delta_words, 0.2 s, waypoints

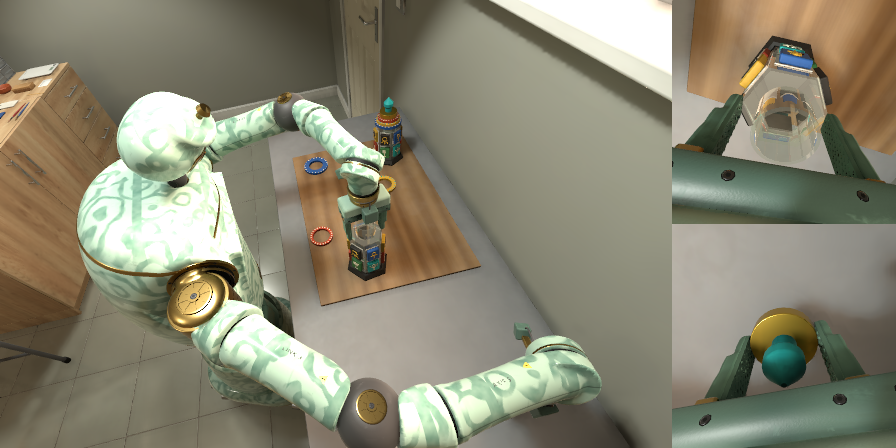R 275 724 109, 0 100 -1, 98 1 19, 58. L 8 615 467, 0 100 1, 94 0 33, 77. Base. Camera 787, -8 78 62, 99 11 0

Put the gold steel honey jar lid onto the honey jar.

R right 0 tipaway 0 close 10 L down 1 tipaway 0 open 7 B500500500
